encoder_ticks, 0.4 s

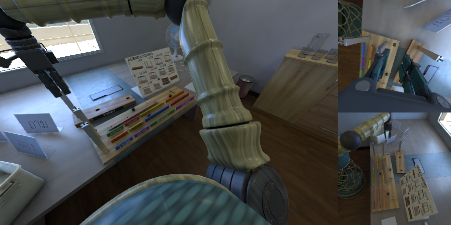R joints 130 19 71 93 -53 -85 -29, 686 71 302, 1 0 -100, 100 10 1, 34. Torso joints 442. Camera 116 -49 545, 58 -43 -69, -59 -81 0
3524,2263,2859,3109,1440,1083,1714,34,442

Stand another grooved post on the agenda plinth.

3526,2300,2847,3227,1428,1135,1764,34,442
